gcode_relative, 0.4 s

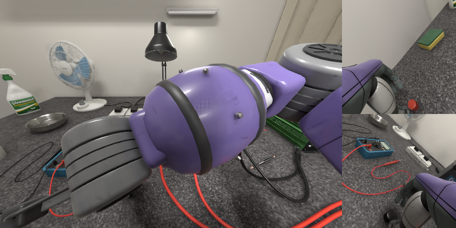R 371 116 56, 0 -1 -100, 91 41 0, 36, tips 15 21 125, 24 72 125, 6 73 125, -10 40 66. L 310 817 89, 0 -1 -100, -40 -91 1, 36, tips 15 -22 125, 24 -72 125, 6 -72 125, -10 -40 67. Base. Head 0 29. Camera 202 0 347, 88 0 -48, 0 -100 0

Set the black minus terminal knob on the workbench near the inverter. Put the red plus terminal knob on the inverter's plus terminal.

T1 G91 G1 X-0.2 Y0.0 Z-0.4 A0.0 B0.0 C0.0 S35.8
T2 G91 G1 X-0.5 Y7.3 Z-22.6 A0.1 B0.2 C0.1 S35.7
